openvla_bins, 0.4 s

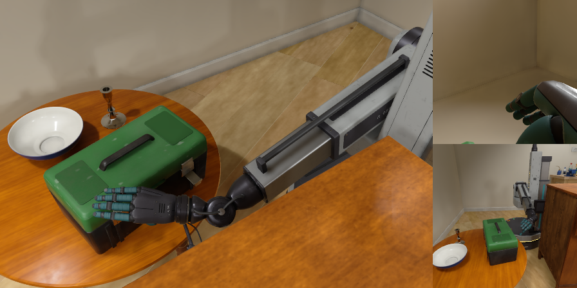R -223 157 877, -86 8 51, -51 -23 -83, 93, tips 14 -11 122, 21 103 119, 4 105 123, -12 105 119, -28 102 98. Camera 937, 1 -70 -71

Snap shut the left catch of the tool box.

162 117 89 118 150 107 255 128 128 128 128 128 128 128 128 128 128 129 128 128 128 128
